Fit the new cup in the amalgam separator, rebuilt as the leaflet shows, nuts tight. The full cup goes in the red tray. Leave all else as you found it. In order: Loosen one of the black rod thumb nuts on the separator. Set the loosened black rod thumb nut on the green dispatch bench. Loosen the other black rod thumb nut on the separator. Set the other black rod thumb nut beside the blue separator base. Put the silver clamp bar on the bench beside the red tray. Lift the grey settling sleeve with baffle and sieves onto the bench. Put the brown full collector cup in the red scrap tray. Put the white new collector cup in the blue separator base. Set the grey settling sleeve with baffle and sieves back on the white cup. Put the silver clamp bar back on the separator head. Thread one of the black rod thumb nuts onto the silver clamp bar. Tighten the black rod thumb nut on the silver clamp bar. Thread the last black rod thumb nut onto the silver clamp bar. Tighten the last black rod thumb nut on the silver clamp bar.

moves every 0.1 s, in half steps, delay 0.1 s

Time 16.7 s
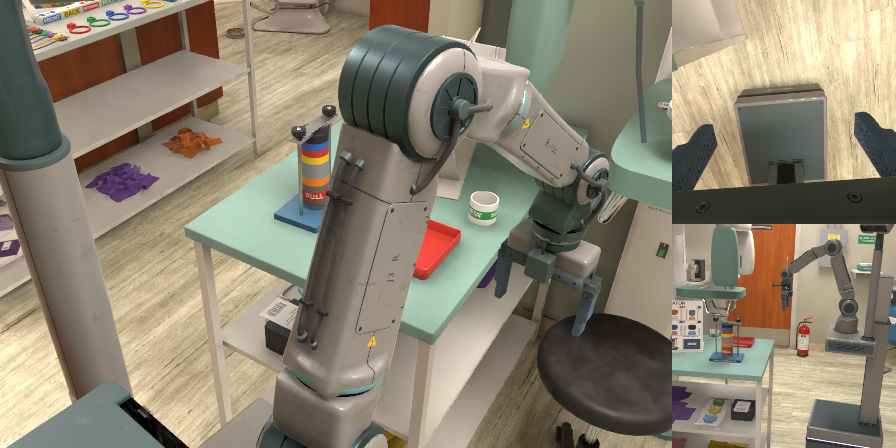C535 R576663425500600500575500434110e519558377

hold
R500496500
R500486500e500486500
R500470500e500468500
R500456500e500456500
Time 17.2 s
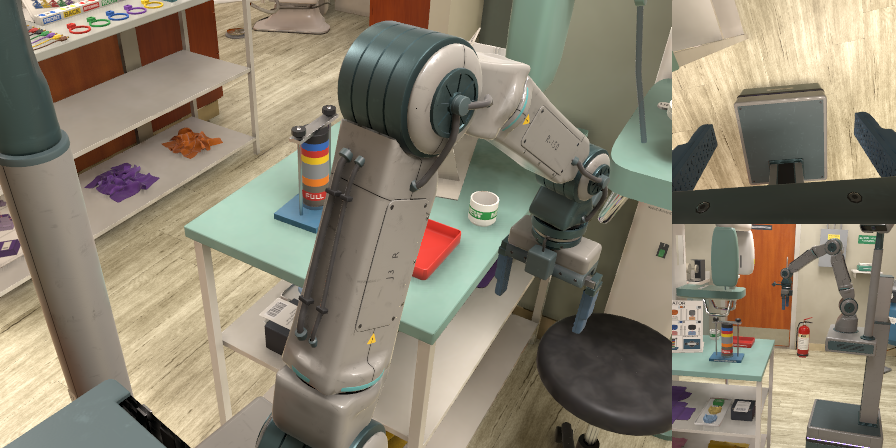C535 R576660425500600500575500434110e519555377

R500448500e497454497
R500448500e497456497
R500456500e499458498
R500460500e500460500
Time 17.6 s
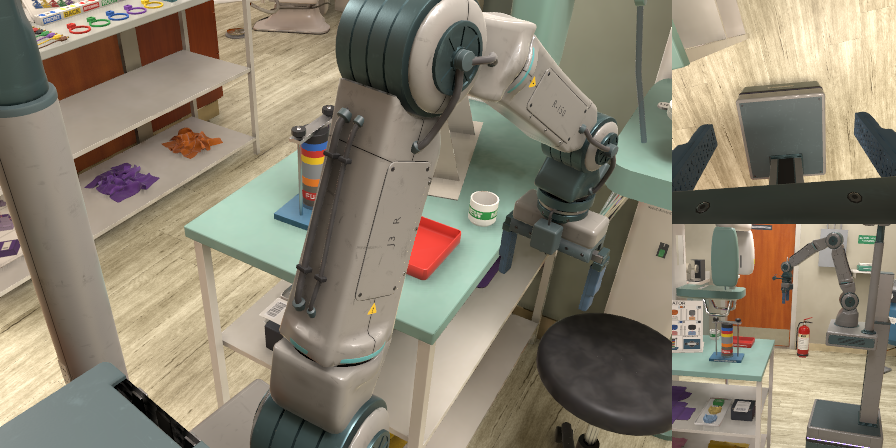C535 R576649425500600500575500434110e518545376

R500460500e500460500
R500460500e500460500
R500460500e500460500
R500460500e500460500
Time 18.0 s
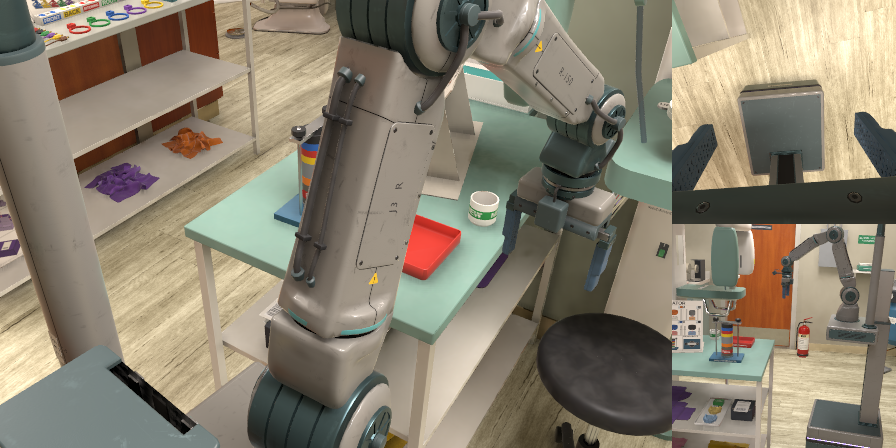C535 R576641425500600500575500434110e518537376

R500460500e500460500
R500462500e501460502
R500472500e505460506
R500486500e505476506
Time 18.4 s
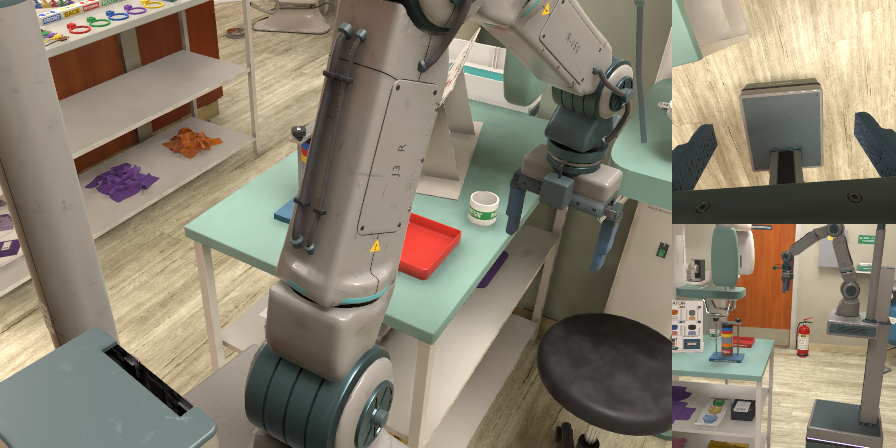C535 R576633425500600500575500434110e519528377

hold
hold
hold
hold
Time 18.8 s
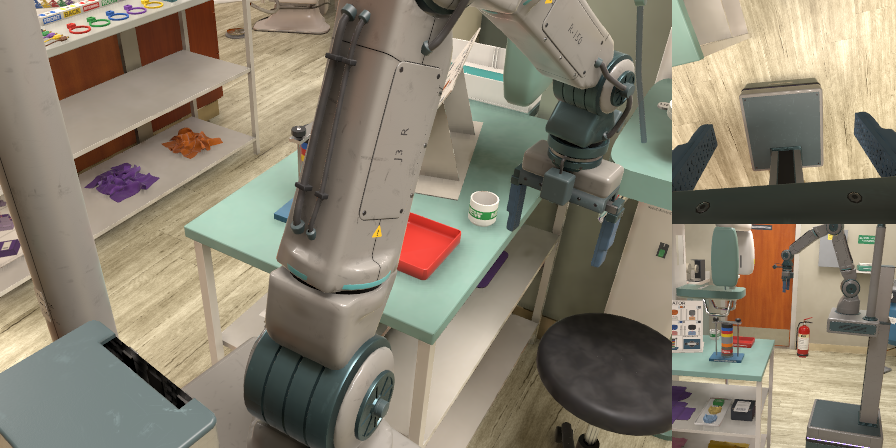C535 R576633425500600500575500434110e519527377

hold
E487502
E460506
E425510
E394515
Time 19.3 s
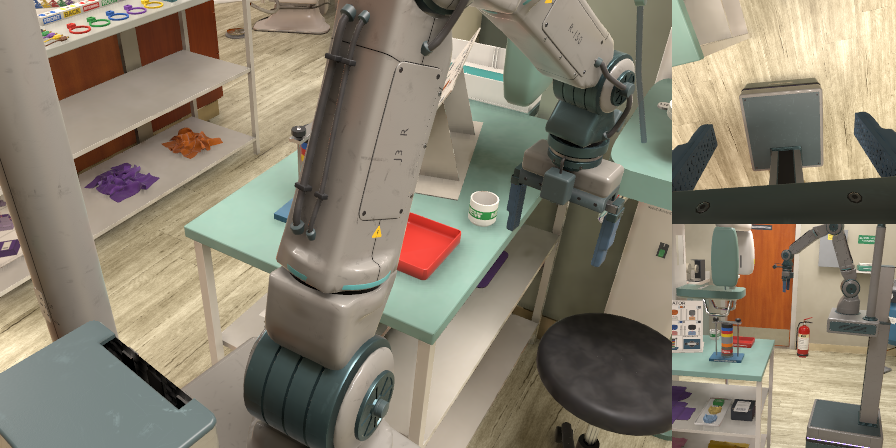C535 R576633425500600500575500434110e519527377

E374517
E370518
E383516
E412513
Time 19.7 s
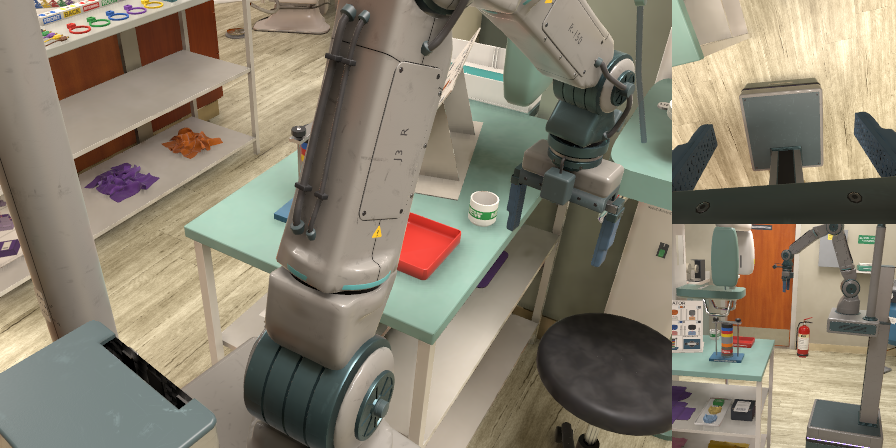C535 R576633425500600500575500434110e519527377

E448508
hold
hold
hold
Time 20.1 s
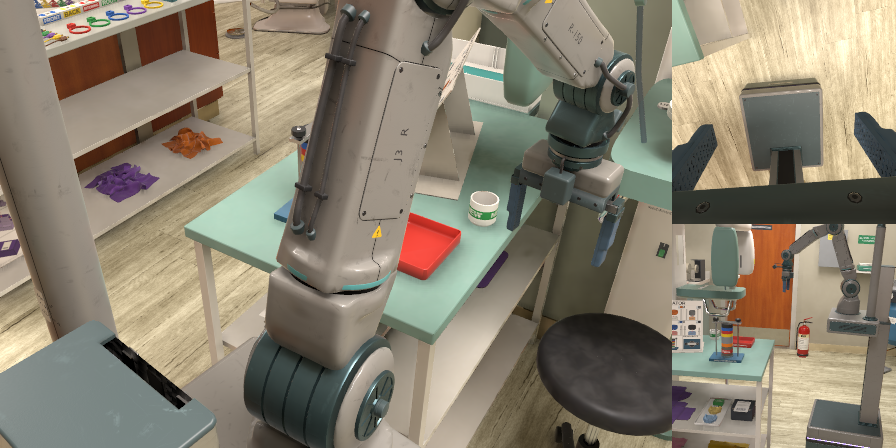C535 R576633425500600500575500434110e519527377

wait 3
B500500501
B500500504
B500500511
B500500519
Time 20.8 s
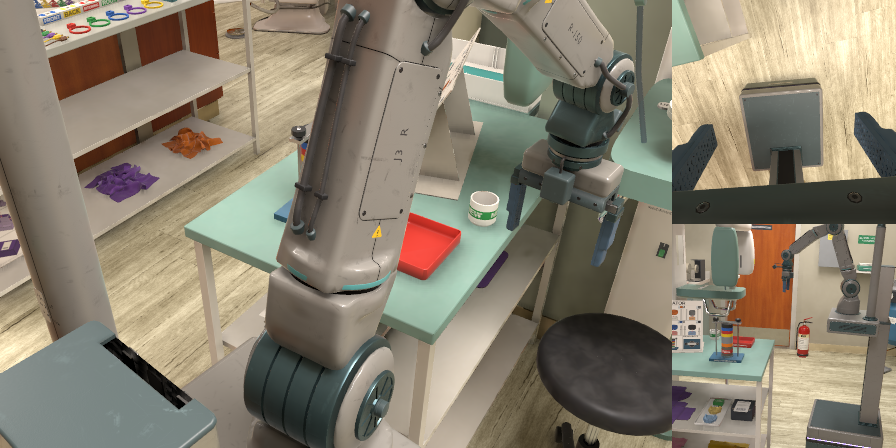C535 R575633426500600500576500435110e518527377

R500500500 B500500527
B500500534
R500500500 B500500540
R498500501 B500500546
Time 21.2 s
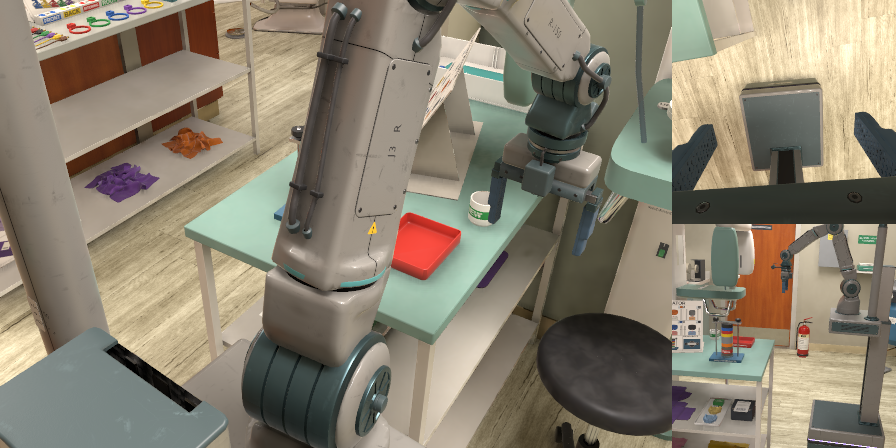C535 R568633432500600500581500441110e515527380

B500500551
B500500557
B500500562
B500500567
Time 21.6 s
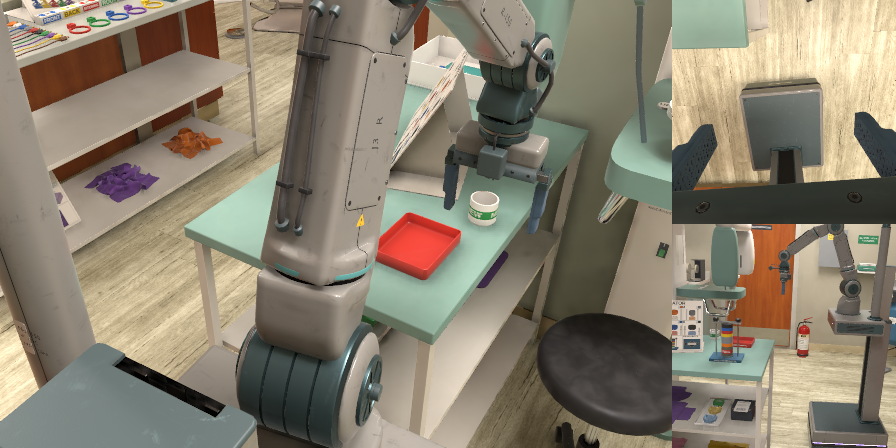C535 R553633443500600500589500455110e508527383

B500500572
R498500500 B500500576
B500500580
B500500582
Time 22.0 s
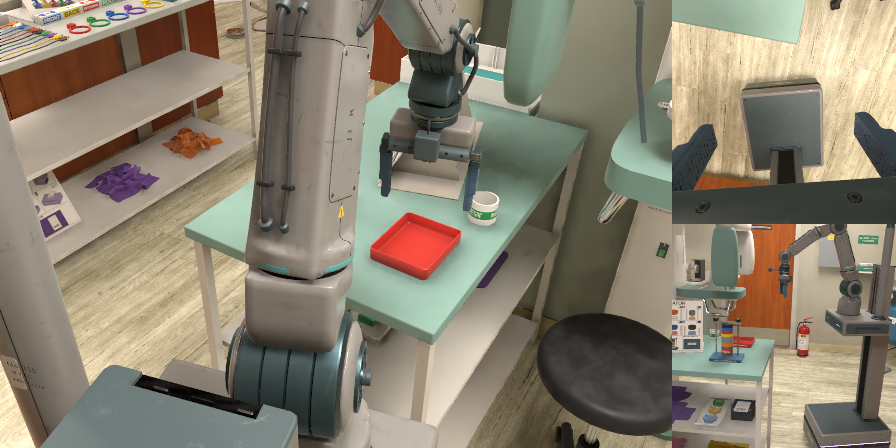C535 R529633454500600500597500474110e498527386

B500500585
B500500586
B500500588
B500500588
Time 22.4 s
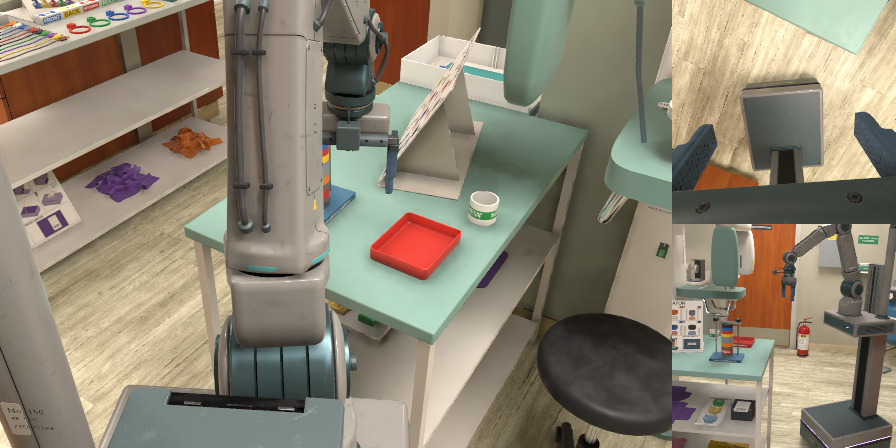C535 R500633461500600500600500499110e487527387

B500500588
B500500587
B500500586
B500500584
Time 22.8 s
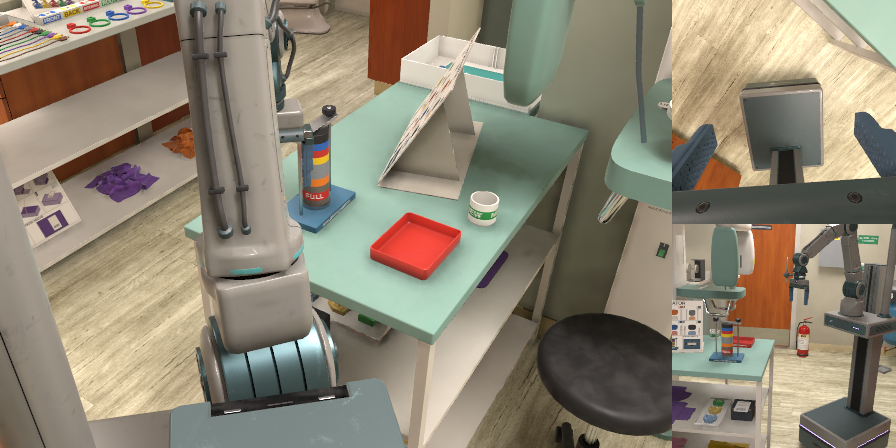C535 R469633459500600500597500524110e475527385

B500500581
B500500578
B500500574
B500500570
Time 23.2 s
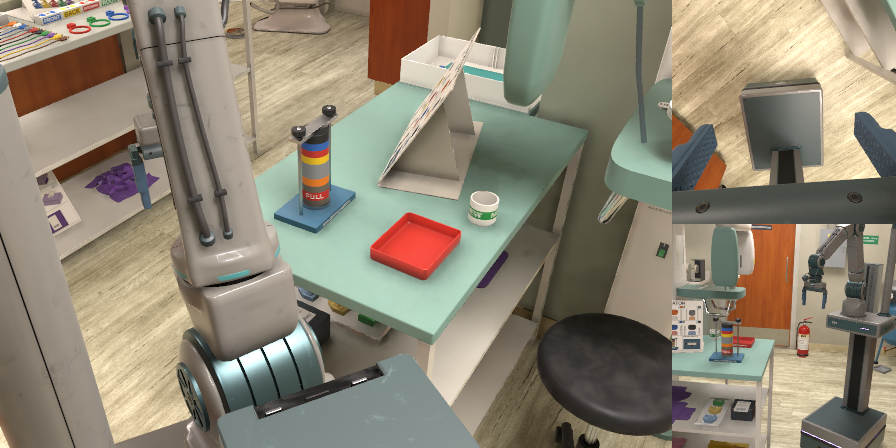C535 R442633451500600500589500546110e466527380

B500500565
B500500560
R501500501 B500500554
B500500549
